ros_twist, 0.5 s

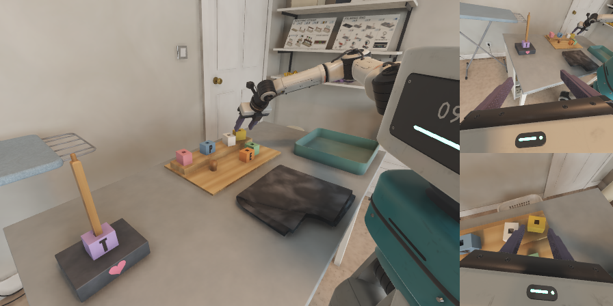R 357 -729 906, 27 -59 -76, -91 -41 -1, 62. L 420 324 1051, 29 -82 -50, -80 -49 33, 128. Base. Camera 404 257 1254, 1 -90 -44, -100 -2 2

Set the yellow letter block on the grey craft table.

right_twist: {linear: {x: 0.020, y: -0.043, z: -0.059}, angular: {x: 0.00, y: 0.00, z: 0.00}}
right_gripper: {position: 0.062}
left_twist: {linear: {x: 0.000, y: 0.000, z: 0.000}, angular: {x: 0.00, y: 0.00, z: 0.00}}
left_gripper: {position: 0.128}
cmd_vel: {linear: {x: 0.000, y: 0.000}, angular: {z: 0.000}}
